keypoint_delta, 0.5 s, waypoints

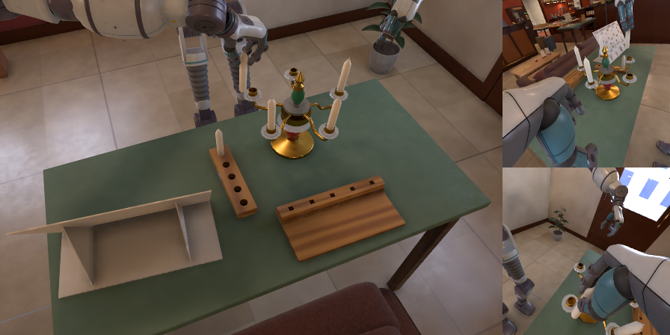R -24 605 844, -10 97 20, 87 -1 49, 9, tips 22 42 153, 33 68 154, 9 75 155. L 415 680 1071, -32 94 12, 35 0 94, 40, tips 22 -16 146, 22 -99 147, 8 -54 93. Base. Camera 941, 0 79 62, 100 0 0

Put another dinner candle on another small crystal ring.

R519523542513501505497501496t499514496i499496499m500489496 L500499500501500503498500495t500500500i500500501m500500500 B500500500
